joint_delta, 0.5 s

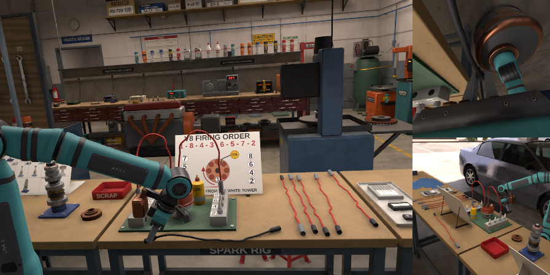R joints 52 -7 124 10 91 -163, 329 -276 43, -15 48 -87, -95 -32 -1, 16. Base. Camera -482 -851 598, 90 38 -22, 37 -92 -7

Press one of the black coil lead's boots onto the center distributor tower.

R516538416407352441484 B500500500
